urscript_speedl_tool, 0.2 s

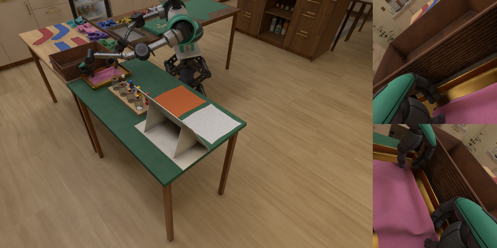R -536 943 1602, 0 100 -1, -99 0 13, 26, tips 15 26 124, 24 67 126, 6 68 125, -10 40 66, -22 39 60. L -673 939 1484, 0 100 1, 79 1 -61, 26, tips 15 -27 124, 24 -68 125, 6 -68 126, -10 -40 66, -21 -39 60. Base. Camera 1792, 1 69 72, 100 -2 0

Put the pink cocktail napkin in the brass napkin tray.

speedl(in_tool([-0.014, 0.035, -0.049, 0.00, 0.00, 0.00]), a=5) # right
rq_move(186) # right
set_thumb([0.000, 0.000, 0.000]) # right
set_index([0.000, 0.000, 0.000]) # right
set_middle([0.000, 0.000, 0.000]) # right
set_ring([0.000, 0.000, 0.000]) # right
set_little([0.000, 0.000, 0.000]) # right
speedl(in_tool([0.001, -0.032, -0.049, 0.00, 0.00, 0.00]), a=5) # left
rq_move(184) # left
set_thumb([0.000, 0.000, 0.000]) # left
set_index([0.000, 0.000, 0.000]) # left
set_middle([0.000, 0.000, 0.000]) # left
set_ring([0.000, 0.000, 0.000]) # left
set_little([0.000, 0.000, 0.000]) # left
set_base([0.000, 0.000, 0.00])
